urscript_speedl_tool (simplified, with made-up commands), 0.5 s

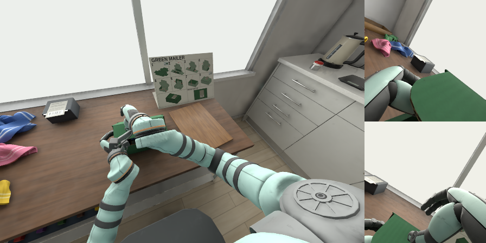R -186 349 296, -48 84 26, -31 -44 84, 42, tips 13 12 104, 18 67 106, 4 67 105. L -254 442 309, 1 24 97, 100 0 -1, 0, tips 13 -32 104, 17 -44 104, 4 -43 104. Base. Head -22 39. Camera 1314, 5 75 66, 100 -7 0

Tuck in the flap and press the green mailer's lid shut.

right: speedl(in_tool([0.005, -0.005, 0.012, 0.02, -0.03, -0.05]), a=5)
right: rq_move(121)
right: set_thumb([0.000, 0.000, 0.000])
right: set_index([0.000, 0.000, 0.000])
right: set_middle([0.000, 0.000, 0.000])
left: speedl(in_tool([0.000, 0.001, 0.000, 0.00, 0.00, 0.00]), a=5)
left: rq_move(255)
left: set_thumb([-0.003, -0.002, 0.000])
left: set_index([0.000, 0.000, 0.000])
left: set_middle([0.000, 0.002, -0.001])
set_base([0.000, 0.000, 0.000])
set_head([0.00, 0.00])
